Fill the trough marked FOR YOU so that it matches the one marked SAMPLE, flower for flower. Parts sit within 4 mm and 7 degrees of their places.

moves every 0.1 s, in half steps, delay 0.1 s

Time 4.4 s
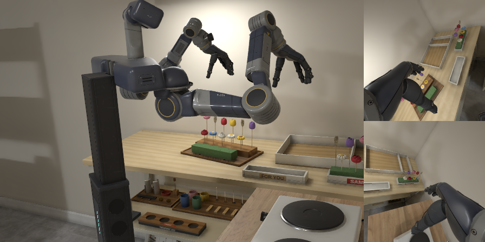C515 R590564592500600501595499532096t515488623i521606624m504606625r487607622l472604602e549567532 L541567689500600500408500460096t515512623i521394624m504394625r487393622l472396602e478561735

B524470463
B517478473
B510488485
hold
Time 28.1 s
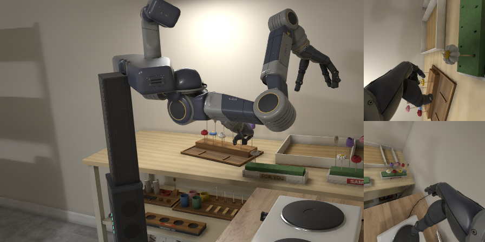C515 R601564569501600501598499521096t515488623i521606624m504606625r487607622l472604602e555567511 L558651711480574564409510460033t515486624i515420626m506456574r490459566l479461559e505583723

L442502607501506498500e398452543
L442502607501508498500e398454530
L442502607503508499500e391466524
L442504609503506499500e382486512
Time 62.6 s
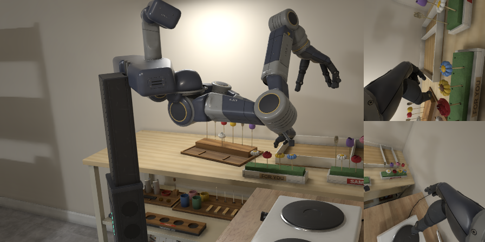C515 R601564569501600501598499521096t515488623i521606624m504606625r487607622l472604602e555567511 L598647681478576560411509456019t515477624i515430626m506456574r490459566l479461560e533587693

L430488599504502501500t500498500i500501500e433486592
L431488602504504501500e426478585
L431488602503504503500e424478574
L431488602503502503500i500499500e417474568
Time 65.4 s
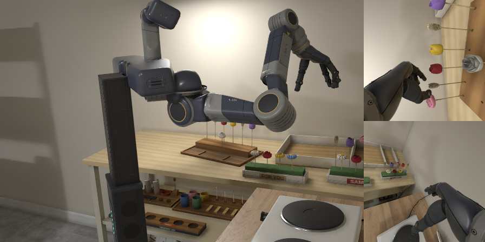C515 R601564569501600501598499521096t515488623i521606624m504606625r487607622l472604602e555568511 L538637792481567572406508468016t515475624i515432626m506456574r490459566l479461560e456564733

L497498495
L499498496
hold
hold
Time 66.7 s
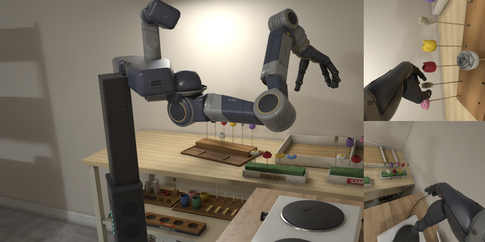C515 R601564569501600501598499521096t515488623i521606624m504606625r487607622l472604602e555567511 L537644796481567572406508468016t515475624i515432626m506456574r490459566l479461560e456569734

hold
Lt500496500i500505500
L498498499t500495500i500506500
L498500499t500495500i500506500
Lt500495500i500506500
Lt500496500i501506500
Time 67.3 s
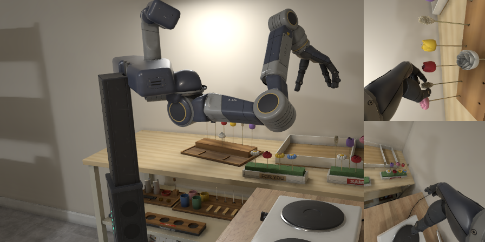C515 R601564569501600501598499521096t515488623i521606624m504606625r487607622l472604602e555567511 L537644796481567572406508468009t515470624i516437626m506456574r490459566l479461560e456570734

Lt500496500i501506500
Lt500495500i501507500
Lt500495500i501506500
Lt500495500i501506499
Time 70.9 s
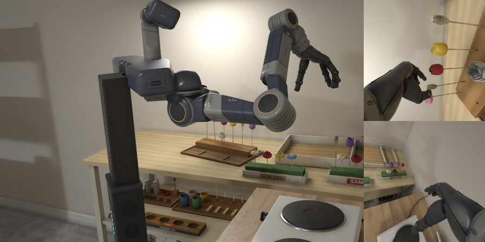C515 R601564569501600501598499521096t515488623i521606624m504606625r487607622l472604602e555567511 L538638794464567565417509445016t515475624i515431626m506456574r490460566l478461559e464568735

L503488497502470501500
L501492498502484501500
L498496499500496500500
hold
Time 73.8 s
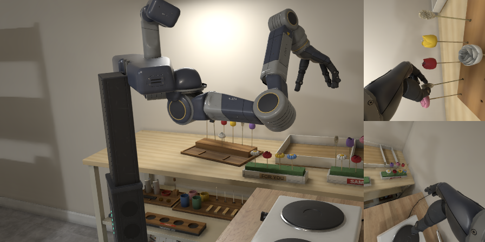C515 R601564569501600501598499521096t515488623i521606624m504606625r487607622l472604602e555567511 L536644798481567572406508468004t515468624i516443625m506456573r490460564l479461558e456569734

Li502510497m500500497r500500497
Lm500500497l500500498
Li502511496m500500497r500500497l500500498
Lm500500497l500500498
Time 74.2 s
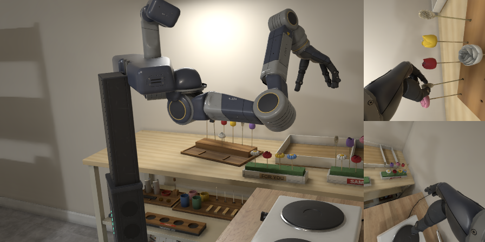C515 R601564569501600501598499521096t515488623i521606624m504606625r487607622l472604602e555567511 L536644798481567572406508468003t515467624i516443626m506456569r490460561l479460555e456569734

Lm500500497r500499497l500499498
Lt501489497m500500497r500499497l500499498
hold
Lm500500497r500499498l500499498
hold
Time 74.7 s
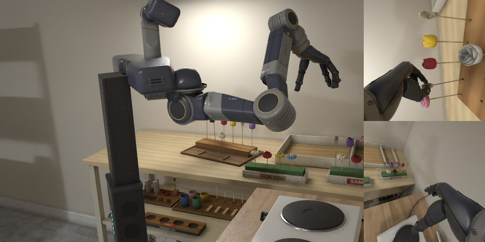C515 R601564569501600501598499521096t515488623i521606624m504606625r487607622l472604602e555567511 L536644798481567572406508468003t516467624i516443625m506456565r490459557l478459552e456569734

L499494491506500500500
L499484483513500500500m500499499r500499499
L499466483511500499500e496484499
L497452489
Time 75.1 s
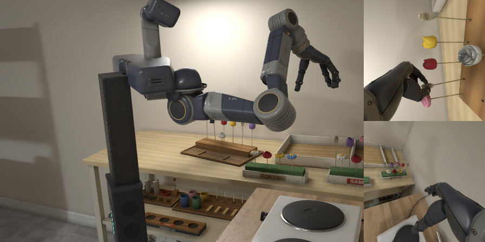C515 R601564570501600501598499521096t515488623i521606624m504606625r487607622l472604602e555567511 L536642797481563575406510469003t516467624i516443625m507456563r490458556l478458551e455570734

L490452486
L479460474
L458476453
L440488432
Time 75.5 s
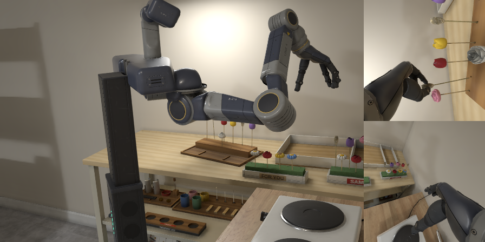C515 R601564569501600501598499521096t515488623i521606624m504606625r487607622l472604602e555567511 L534632793481562577406510469003t516467624i516443625m507455562r490457556l478458551e451563733

L446492421500502500500e449488481
L464496417500504500500e463490486
L496498408500508500500e487500496
L528500400500510500500e518512508
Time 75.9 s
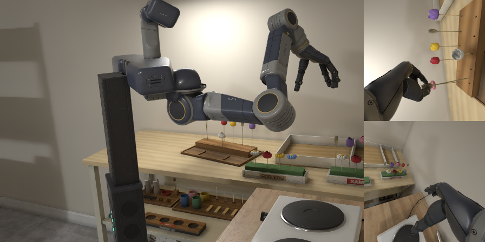C515 R600563569501600501598499521096t515488623i521606624m504606625r487607622l472604602e555567511 L523630777483562577405511471003t516467624i516444625m507455562r490457556l478458551e439560729

L548502396499514502500e541520515
L557502394499516502500e555520520
L559500395500516500500e567520522
L557500394500516500500e578526519
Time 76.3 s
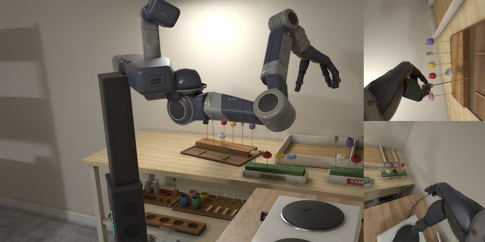C515 R601564569501600501598499521096t515488623i521606624m504606625r487607622l472604602e555567511 L533631754491562578402510481002t516467624i516444625m507455562r490457556l478458551e446563731

L555500396500514500500e586534515
L557500396500514500500e593538511
L558500397500516500500e600532503
L559500395500516500500e604532496
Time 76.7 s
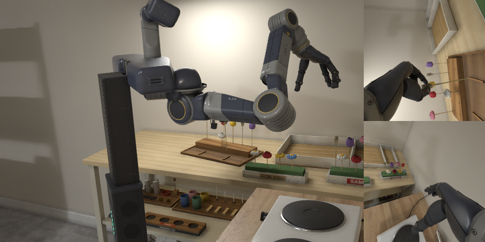C515 R601564569501600501598499521096t515488623i521606624m504606625r487607622l472604602e555567511 L546631731500562579401510492002t516466624i516444625m507455562r490457556l478458551e464570735

L557500394500516500500e609538483
L557500396500516500500e607534474
L552500405500514500500t500496499i501505499e598526469
L546500416500514500500t500496499i501505499e585520464
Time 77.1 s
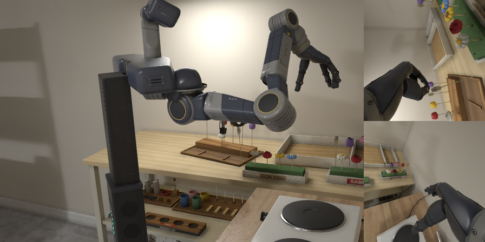C515 R601564569501600501598499521096t515488623i521606624m504606625r487607622l472604602e555567511 L560631707510562578401510505000t516461622i517450623m507455562r490457556l478458551e488578731

L534500435500510500500t499501502i499498502m500502512r500502510l501503509
L522500459501506498500i499499502
L509500480501504498500t499499501i499500501
Lt500496500
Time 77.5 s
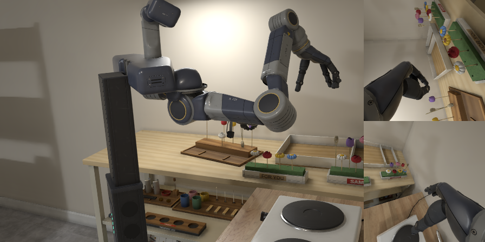C515 R601564569501600501598499521096t515488623i521606624m504606625r487607622l472604602e555567511 L569631693516561578401510512000t515462624i517448625m507457571r490459563l479461558e502582725

L497498501t500495500
Lt500498500
Lt500496498i501506498m500500499r500500499l500499499
L498500499t500496498m500500497r500500498l501500498
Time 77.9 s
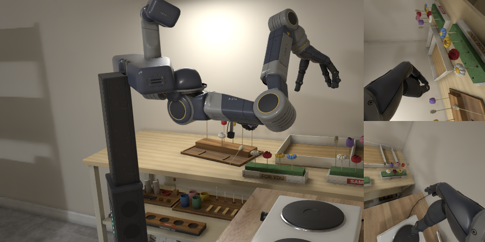C515 R601564569501600501598499521096t515488623i521606624m504606625r487607622l472604602e555567511 L569631692516561577401510513000t515460625i516448626m507457574r490459566l479461560e503582725

L504506508497504497500t501498499i501503499m500500498l500500498
L513514519490510491500t500506500i499493501m499500500r500501500l500500499
L522522535483516486500t500514500i498485500m500500502r500500502l500500501
L530532550478522484500t500515500i499485499
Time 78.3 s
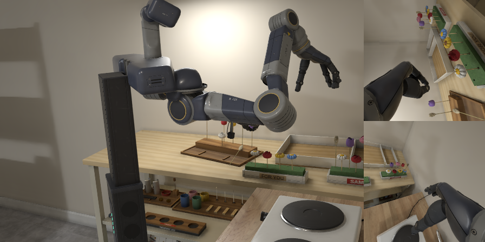C515 R601564569501600501598499521096t515488623i521606624m504606625r487607622l472604602e555567511 L571633694521563575402514516000t515461624i517448626m506457572r490460564l479461558e499582727

L532536563475528486500i499486499
L527538572477530493500e410486524
L517538577479528500500t500502500e428482515
L508538578480526504500e443484509
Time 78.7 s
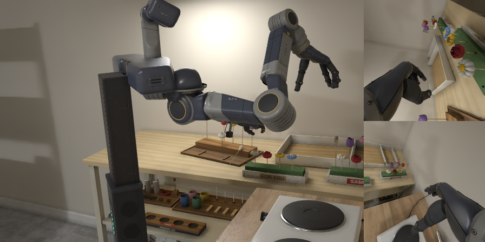C515 R601564569501600501598499521096t515488623i521606624m504606625r487607622l472604602e555567511 L579641706539572558408526531017t515476624i515431625m507457574r490459566l479461559e480581733

L499540580482526509500e460478506
L489540580483524513500
L481536578484518518500
L474534576482516522500
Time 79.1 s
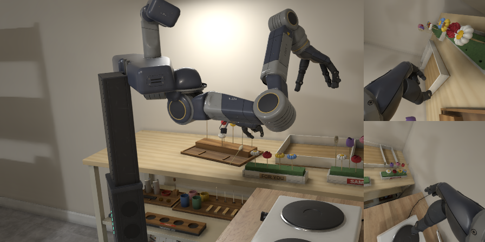C515 R601564569501600501598499521096t515488623i521606624m504606625r487607622l472604602e555567511 L580651723543581539414524544018t515477624i515430625m507457574r490459566l479461559e471576734

L468530572484514524500
L463526570483512526500
L461520561483510526500
L461516557486506525500e531492495
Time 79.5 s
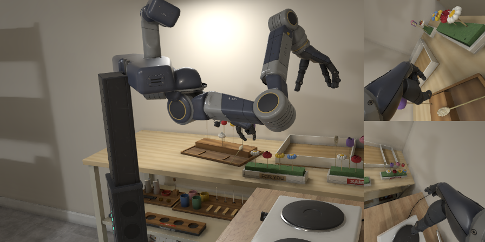C515 R601564569501600501598499521096t515488623i521606624m504606625r487607622l472604602e555567511 L573659739531592524415515551018t515477624i515430625m507457574r490459566l479461559e475568734

L465512543489504522500e522504497
L474508529493504517500e513512498
L484504518494502511500e511514499
Le504510499
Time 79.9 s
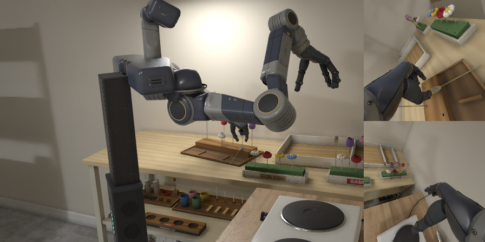C515 R601564569501600501598499521096t515488623i521606624m504606625r487607622l472604602e555567511 L565662749516598515416506554018t515477624i515430625m507457574r490459566l479461559e479567734

hold
hold
L499500497
L499514497
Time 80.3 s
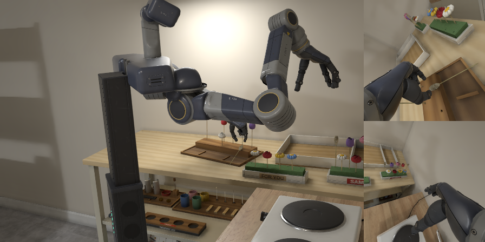C515 R601564569501600501598499521096t515488623i521606624m504606625r487607622l472604602e555567511 L564662750514598513416505553018t515477624i515430625m507457574r490459566l479461559e480569734

L499530497e503534499
L501534498e501540498
L498530499
L499524497
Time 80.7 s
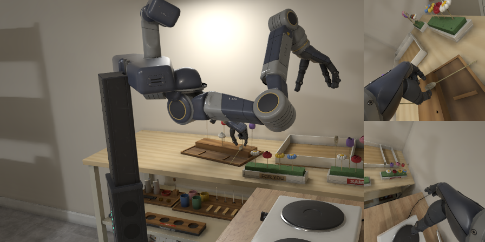C515 R601564569501600501598499521096t515488623i521606624m504606625r487607622l472604602e555567511 L565669750514598513416505553018t515477624i515430625m507457574r490459566l479461559e480574734

L499518497
hold
hold
L498498499t500496500i500502500
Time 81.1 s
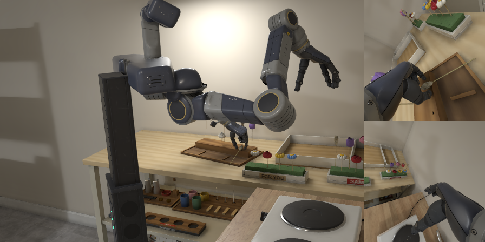C515 R601564569501600501598499521096t515488623i521606624m504606625r487607622l472604602e555567511 L565672750514598513416505554018t515477624i515430625m507457574r490459566l479461559e480578733

Lt500495500i500503500
Lt500495500
Lt500496500i500503500
Lt500496500i500503500
Li500503500
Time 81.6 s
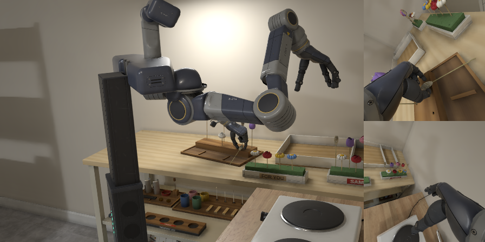C515 R601564569501600501598499521096t515488623i521606624m504606625r487607622l472604602e555567511 L565672750514598513416505553012t515471624i515432625m507457574r490459566l479461559e480578733

Lt500497500i500503500
Lt500496500i500503500
Li500504500
Lt500496500
